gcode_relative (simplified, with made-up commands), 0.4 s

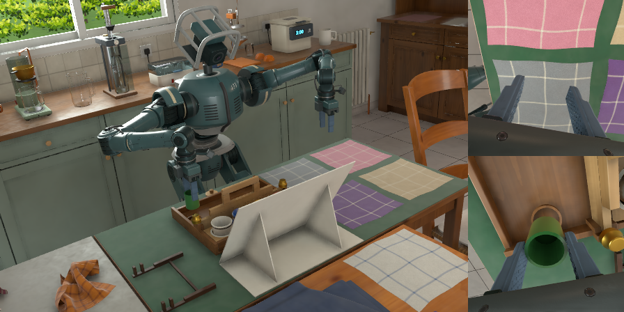R 441 -349 123, 0 0 -100, 100 -5 0, 47. L 418 299 179, -1 0 -100, 97 -23 -1, 54. Base. Camera 1778 -971 901, -78 47 -41, 55 83 -9

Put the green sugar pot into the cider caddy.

T1 G91 G1 X1.4 Y1.3 Z-21.1 A0.0 B0.0 C0.0 S44.5
